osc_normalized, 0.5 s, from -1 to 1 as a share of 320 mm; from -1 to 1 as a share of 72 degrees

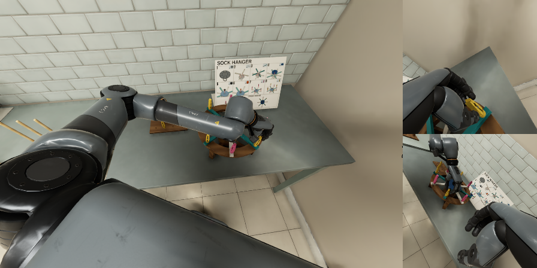R 421 -419 1152, 1 0 -100, 62 79 0, 38, tips 17 20 124, 26 74 124, 6 74 124, -13 40 67. L 496 -87 973, 2 -12 -99, -67 74 -10, 21, tips 16 -29 124, 25 -68 125, 6 -65 124, -13 -40 62. Base. Camera 118 25 1444, 55 20 -81, 35 -94 0

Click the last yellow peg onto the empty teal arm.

[0.000, 0.000, 0.000, 0.000, 0.000, 0.000, 0.21, 0.000, 0.000, 0.000, 0.000, 0.000, 0.000, 0.000, 0.000, 0.000, 0.000, 0.000, 0.000, 0.004, 0.071, 0.124, 0.004, -0.002, -0.010, 0.58, 0.000, 0.000, 0.000, 0.001, 0.005, 0.001, 0.000, 0.003, 0.002, 0.001, 0.000, 0.008, 0.000, 0.000, 0.000]
